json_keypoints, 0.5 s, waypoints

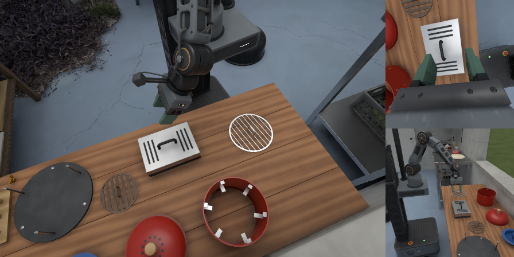R 400 -320 949, -6 -55 -83, -100 10 0, 55. Base. Camera 742 -362 1434, -46 17 -87, 44 90 -6
{"arm": {"points": [406.6, -253.8, 1048.8, 437.0, -323.2, 948.6, 362.8, -316.0, 948.9]}, "base": [0.0, 0.0, 0.000]}

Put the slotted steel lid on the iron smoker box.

{"done": true}
